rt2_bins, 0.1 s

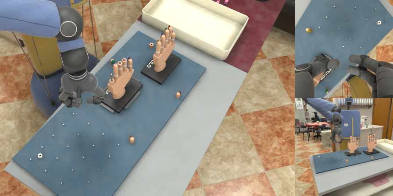R 698 -211 168, -3 -1 -100, -59 -80 2, 19, tips 0 -22 159, 15 20 160, -15 20 160. Camera 1225 -416 1101, -37 36 -85, 63 78 6

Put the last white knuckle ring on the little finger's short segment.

0 129 110 119 128 127 135 222 128 128 128 128 128 128 128 128 128
